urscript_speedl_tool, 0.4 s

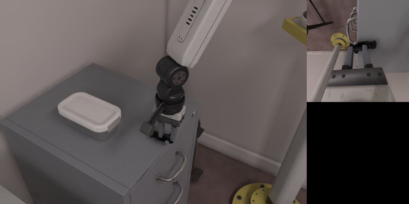R 40 517 530, -2 100 1, -91 -2 41, 22. Camera 1332, 1 61 79, 100 -1 0

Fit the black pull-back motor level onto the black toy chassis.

speedl(in_tool([0.102, 0.084, 0.002, 0.02, 0.01, -1.23]), a=5)
rq_move(255)
